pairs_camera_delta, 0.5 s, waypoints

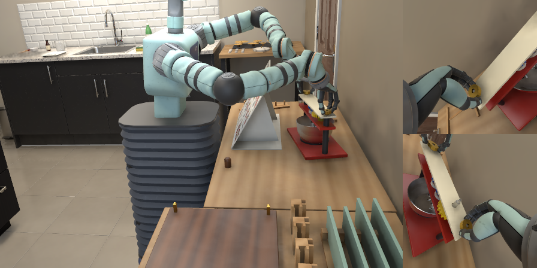R 427 -81 1297, 7 93 36, 87 -23 44, 20, tips 13 24 105, 20 56 105, 6 58 105. L 425 -174 1538, 7 93 37, -100 4 9, 24, tips 13 -19 104, 20 -57 105, 6 -55 105. Base. Camera 605, -7 -93 -36

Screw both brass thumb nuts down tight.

R: position x=+1 y=+0 z=+0 rotation rx=+4.1 ry=+49.8 rz=+19.5 grip=-15 thumb thumb_x=+2 thumb_y=+11 thumb_z=-2 index index_x=-1 index_y=-6 index_z=-1 middle middle_x=+0 middle_y=-5 middle_z=-2 | L: position x=+0 y=+1 z=+1 rotation rx=+4.4 ry=+55.4 rz=+22.2 grip=-20 thumb thumb_x=+0 thumb_y=-12 thumb_z=-2 index index_x=-1 index_y=+6 index_z=-1 middle middle_x=+0 middle_y=+3 middle_z=-2 | base forward=+0 left=+0 turn_left=+0.0
